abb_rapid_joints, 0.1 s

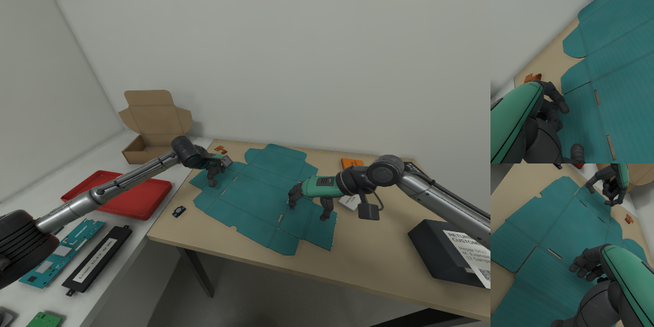R joints 51 54 -45 114 79 -67 -23, 475 -128 37, 1 0 -100, 39 92 1, 70, tips 15 4 124, 21 89 125, 4 89 126, -12 90 122, -27 88 110. L joints 62 47 -57 103 44 -67 38, 592 167 26, 2 -1 -100, -98 20 -2, 28, tips 16 -17 107, 16 -77 108, 6 -44 74, -10 -41 66, -22 -39 60. Torso joints 194. Base. Head 7 29. Camera 173 11 451, 77 11 -63, 12 -99 -2
T_ROB_R: MoveAbsJ [51.1,53.8,-44.9,113.6,79.2,-66.6,-22.9], vmax, fine, tool0;
T_ROB_R: g_MoveTo 70.2;
T_ROB_R: Set_thumb [14.7,4.0,124.5];
T_ROB_R: Set_index [21.2,89.2,125.2];
T_ROB_R: Set_middle [3.8,89.1,125.7];
T_ROB_R: Set_ring [-12.4,89.9,121.7];
T_ROB_R: Set_little [-26.6,87.8,109.5];
T_ROB_L: MoveAbsJ [62.3,47.5,-56.6,102.6,44.0,-66.7,37.7], vmax, fine, tool0;
T_ROB_L: g_MoveTo 28.4;
T_ROB_L: Set_thumb [15.9,-16.7,106.6];
T_ROB_L: Set_index [16.1,-76.8,108.1];
T_ROB_L: Set_middle [6.3,-43.5,74.2];
T_ROB_L: Set_ring [-10.1,-40.6,66.2];
T_ROB_L: Set_little [-21.6,-39.2,59.6];
Set_torso [193.8];
Set_base [0.0,0.0,0.0];
Set_head [7.0,28.5];

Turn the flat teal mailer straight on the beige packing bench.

T_ROB_R: MoveAbsJ [49.0,54.8,-45.1,113.8,78.3,-64.7,-22.8], vmax, fine, tool0;
T_ROB_R: g_MoveTo 70.3;
T_ROB_R: Set_index [21.1,88.8,125.1];
T_ROB_R: Set_middle [3.8,89.3,125.7];
T_ROB_R: Set_ring [-12.3,90.1,121.7];
T_ROB_R: Set_little [-27.3,91.2,108.2];
T_ROB_L: MoveAbsJ [61.7,46.2,-56.9,97.2,44.1,-63.0,34.3], vmax, fine, tool0;
T_ROB_L: g_MoveTo 28.2;
T_ROB_L: Set_thumb [16.5,-16.6,106.8];
T_ROB_L: Set_index [15.8,-76.6,108.3];
T_ROB_L: Set_middle [6.1,-43.5,74.8];
T_ROB_L: Set_ring [-10.2,-40.9,66.3];
T_ROB_L: Set_little [-21.3,-39.3,59.7];
